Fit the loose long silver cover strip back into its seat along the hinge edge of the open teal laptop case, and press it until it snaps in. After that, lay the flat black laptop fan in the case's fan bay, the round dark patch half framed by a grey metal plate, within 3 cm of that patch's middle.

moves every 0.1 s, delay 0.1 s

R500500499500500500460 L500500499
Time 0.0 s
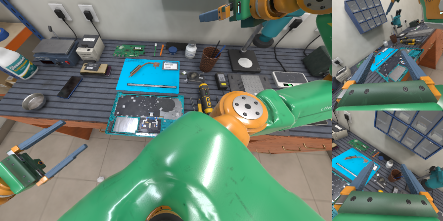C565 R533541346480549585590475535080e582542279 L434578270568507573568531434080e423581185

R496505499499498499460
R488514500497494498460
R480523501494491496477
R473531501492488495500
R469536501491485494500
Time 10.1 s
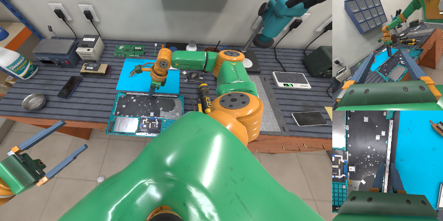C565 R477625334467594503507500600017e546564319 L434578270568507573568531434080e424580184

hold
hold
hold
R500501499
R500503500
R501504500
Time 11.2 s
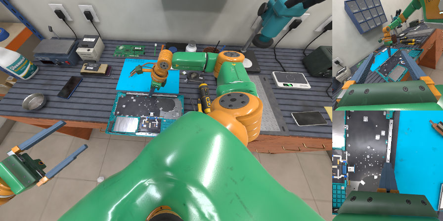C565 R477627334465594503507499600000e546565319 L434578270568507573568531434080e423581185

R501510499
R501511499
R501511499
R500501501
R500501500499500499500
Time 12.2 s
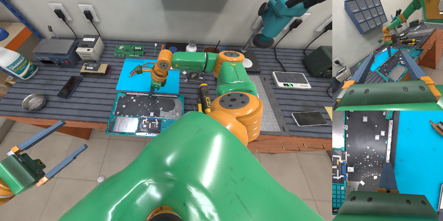C565 R477626334466594503507499600000e546565319 L434578270568507573568531434080e424580185

hold
R501501499500500500500
R501502500
hold
hold
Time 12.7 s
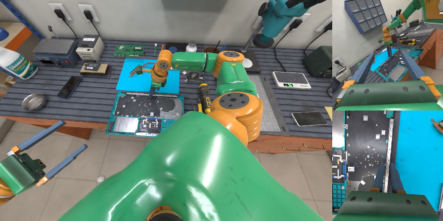C565 R477627334466594502507500600016e546565318 L434578270568507573568531434080e424580184

R500500499500500500484
hold
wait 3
R500499499
R500498499
hold
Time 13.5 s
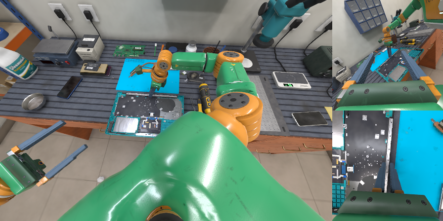C565 R477627334467594502507500600010e546565318 L434578269568507573568531434080e424580184

R501497499
hold
hold
hold
R501501499
R501502499
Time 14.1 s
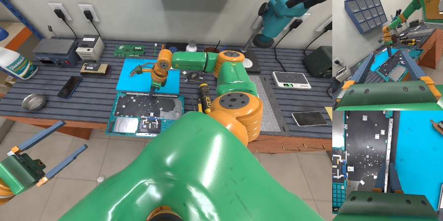C565 R477626334466594503507500600010e546565318 L434578269568507573568531434080e424580184

hold
R500500499501500500510
R500500499501500500507
hold
R501500500
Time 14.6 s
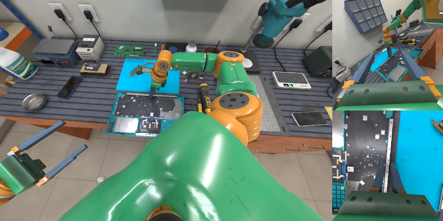C565 R477627334466594503507500600017e546565318 L434578270568507573568531434080e424580184

R501498500500501500500
R501489500500506500500
R502478501500513500500
R508474504500520500500
R515475508499525499500
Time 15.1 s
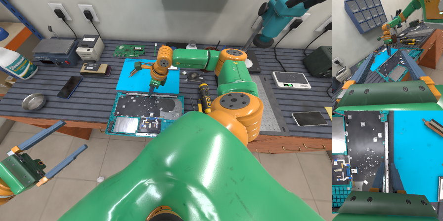C565 R478621334467594507521500598017e547563319 L434578269568507573568531434080e424580184

R523482510499528499500
R528489512499528500500
R531495513499528500500
R531498514499528499500
R531499513500528499500
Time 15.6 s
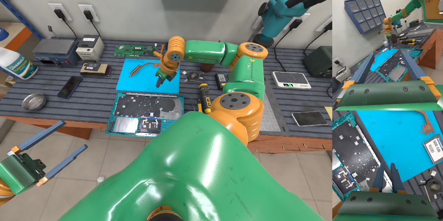C565 R491613341474594521567501574017e555558316 L434578270568507573568531434080e424581185

R532500513500528499500
R532500513499528499500
R532500512499527499500
R533500512500527498500
R533501512500528498500
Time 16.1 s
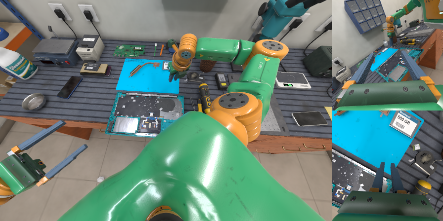C565 R509613348489595530595502530017e562553312 L434578270568507573568531434080e424581184

R532501512500528499500
R532502512500528499500
R531506511500527499500
R528510509500526499500
R520515505500521499500
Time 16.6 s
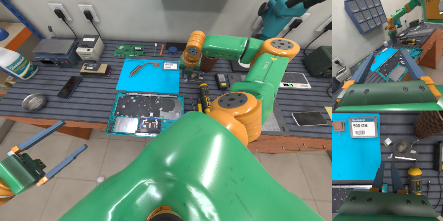C565 R526615354506595530598501479017e565551310 L434578270568507573568531434080e424581185

R511517502500514499500
R504512500500507499500
hold
hold
hold
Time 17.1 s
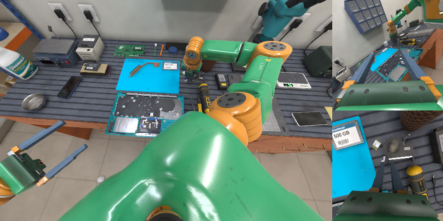C565 R530621356512595528592500461017e564553311 L434578270568507573568531434080e424580184

R501508501
R502516503500499501500
R501516502
R500512500
R500507499
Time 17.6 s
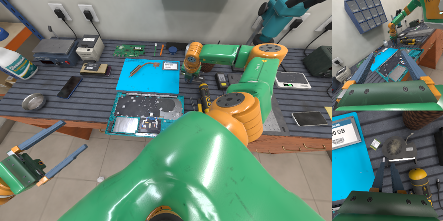C565 R530627357511595528593500462017e563555311 L434578270568507573568531434080e423580184

hold
hold
R500500499501500500483
hold
R501500499500500500500
